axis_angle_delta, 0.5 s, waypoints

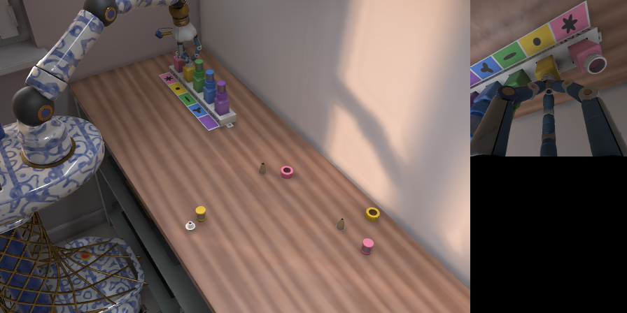R 656 217 127, 11 -1 -99, 82 57 8, 14, tips 0 -14 146, 13 8 146, -13 7 146. Base. Camera -37 -1221 1110, 39 62 -69, 85 -53 1

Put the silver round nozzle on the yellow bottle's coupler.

position: 0.0 -0.3 1.5; rotation: -0.29 0.96 0.01 0.4; gripper: 2.2; thumb: 0.0 -0.5 0.0; index: 0.4 0.2 0.0; middle: -0.3 0.2 0.0
base: 0.0 0.0 0.0
